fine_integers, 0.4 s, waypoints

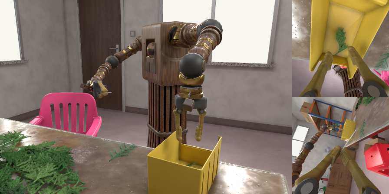R 457 169 174, -14 99 0, 0 0 -100, 0. L 318 755 148, 1 2 -100, 94 -35 1, 40. Camera 671 1305 417, -35 -91 -23, -93 36 1
45731,16917,17365,-15636,-1134,1117,0,31765,75511,14798,-25759,-17823,-357,4000

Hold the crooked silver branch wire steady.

45740,16888,17385,-15634,-1071,1132,29,32025,74876,15417,-25724,-17836,-377,8000
